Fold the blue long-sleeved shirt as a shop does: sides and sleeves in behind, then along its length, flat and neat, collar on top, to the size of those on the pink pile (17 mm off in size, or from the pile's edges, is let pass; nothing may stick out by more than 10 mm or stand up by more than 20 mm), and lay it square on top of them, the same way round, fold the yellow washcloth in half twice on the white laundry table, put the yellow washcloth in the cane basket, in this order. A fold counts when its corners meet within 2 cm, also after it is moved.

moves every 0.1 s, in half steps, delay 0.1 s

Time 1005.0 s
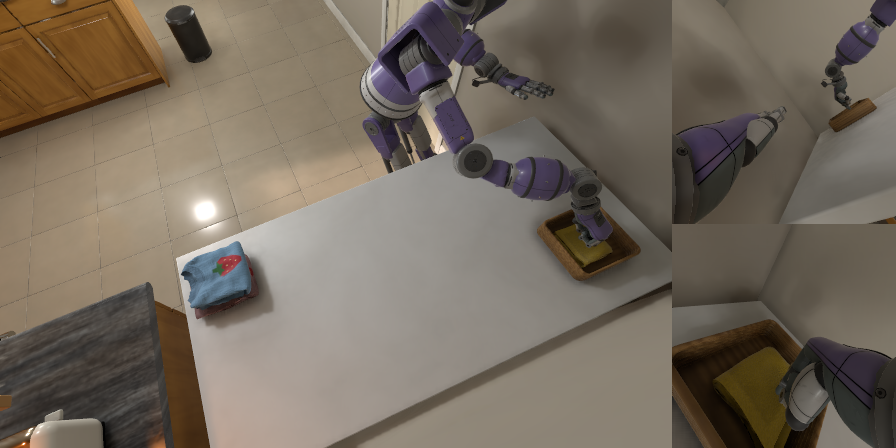C562 R663745362499600500567500425000t521544580i518548625m506544575r490540566e574691399 L653738497545567441460574554029t555396574i527356597m504347602r483355597e577703593

R500518500
R500516500
R500514500
R500508500
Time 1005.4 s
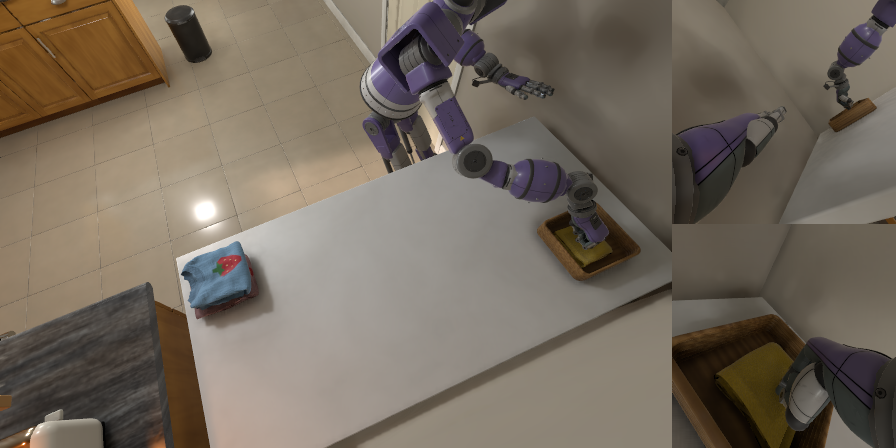C562 R663748362499600500567500425000t521544580i518548625m506544575r490540566e575692400 L653738497545567441460574554029t555396574i527356597m504347602r483355597e577703593

hold
R496500498i499500500
R492500496
R491500494
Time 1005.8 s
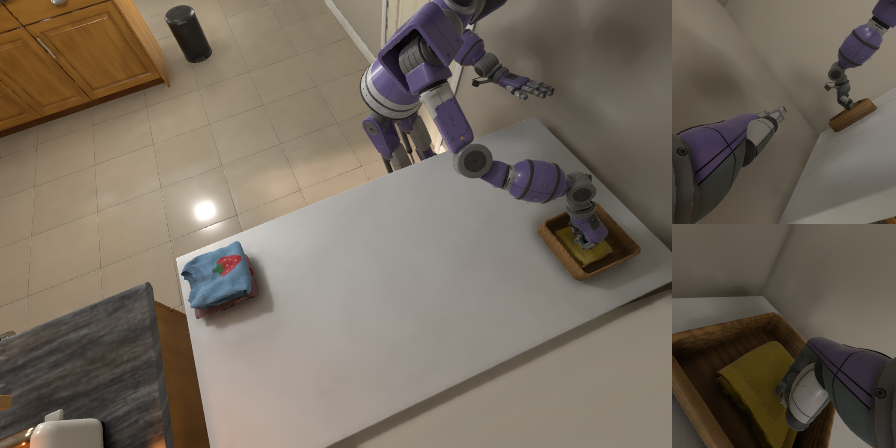C562 R663749362499600500567500425000t521544580i517548624m506544575r490540566e574692400 L653738497544567441460574554029t555396574i527356597m504347602r483355597e577703593

R491500494
R491500494
R490500493i500501500
R490502493
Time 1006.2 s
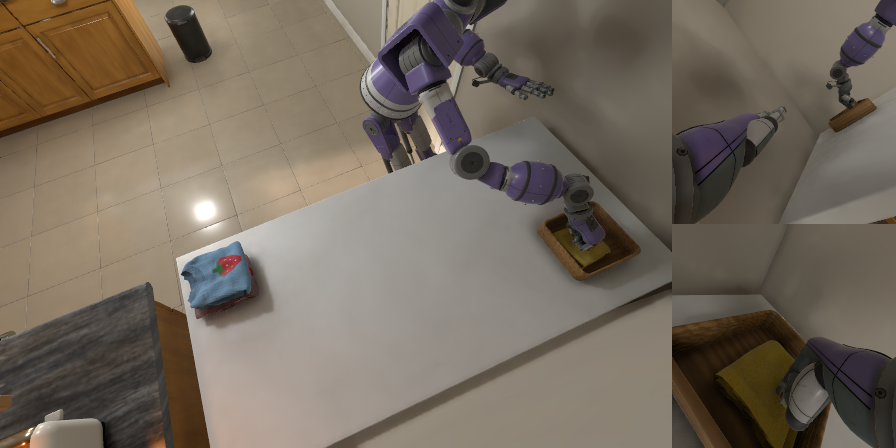C562 R661749361499600500567500425000t521544580i517548624m506544575r490540566e572692399 L653738497544567441460574554029t555396574i527356597m504347602r483355597e577703593

R491502494
R495500496
R496500498
Ri499503501
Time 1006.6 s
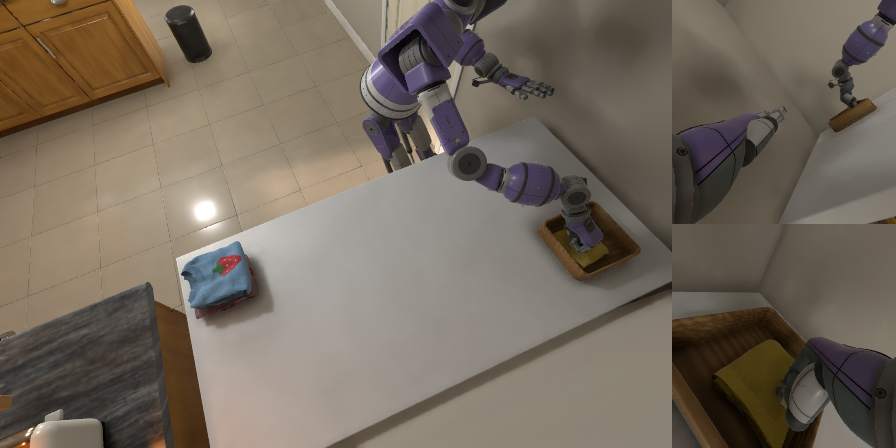C562 R659749360499600500567500425000t521544580i518546624m506544575r490540566e571692398 L653738497544567441460574554029t555396574i527356597m504347602r483355597e577703593

hold
Ri499504501
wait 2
R499498498i499504501
hold
